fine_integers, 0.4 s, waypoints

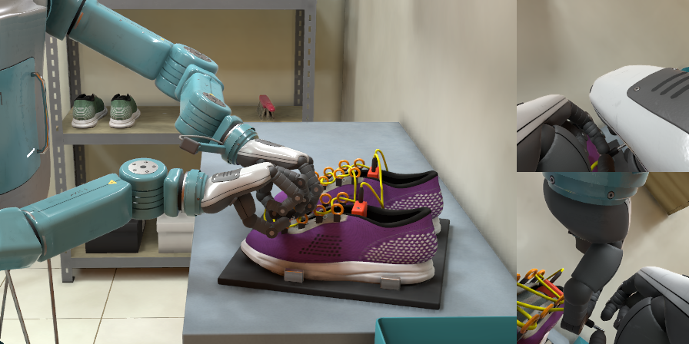R 615 -53 117, 75 14 -65, 64 8 76, 7, tips 18 31 106, 18 62 107, 6 43 73. L 614 -29 109, 39 -35 -85, -91 -4 -40, 0, tips 17 -36 106, 20 -52 108, 7 -44 63. Base. Camera 834 -1166 555, -23 92 -31, 97 24 1
61491,-5320,11655,16037,18606,8926,696,1755,3091,10627,1812,6245,10746,595,4329,7292,61359,-2876,10943,-20750,21442,-8388,0,1749,-3631,10620,2009,-5243,10843,664,-4440,6347,0,0,0

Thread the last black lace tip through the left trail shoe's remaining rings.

61502,-6334,12011,16037,18607,8927,677,1753,3081,10639,1803,6225,10724,605,4328,7439,62369,-1359,12167,-21072,21763,-7070,0,1857,-4597,10112,2099,-4144,10090,663,-4391,6381,0,1,0
